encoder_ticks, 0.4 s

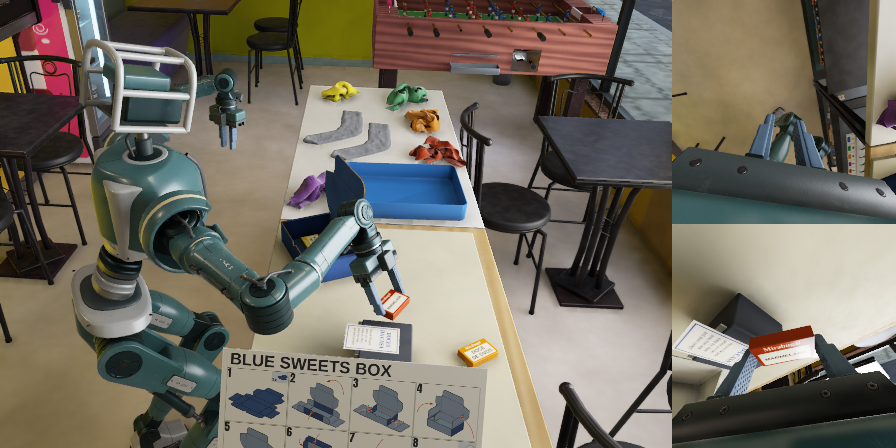R joints 108 82 -98 114 -113 99 91, 420 -476 121, 23 -42 -88, 89 46 1, 75. L joints 85 82 -66 112 100 -110 63, 355 398 137, -5 -3 -100, 51 -86 0, 26. Torso joints 270. Base. Camera -182 -1310 964, 41 74 -54, 88 -47 3
3272,2977,934,3349,767,3173,3085,75,3019,2981,1299,3322,3186,799,2762,26,270,0,0,2048

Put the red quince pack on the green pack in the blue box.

3328,2782,856,3395,883,3258,3447,74,3021,2980,1300,3321,3188,795,2762,26,268,0,0,2048
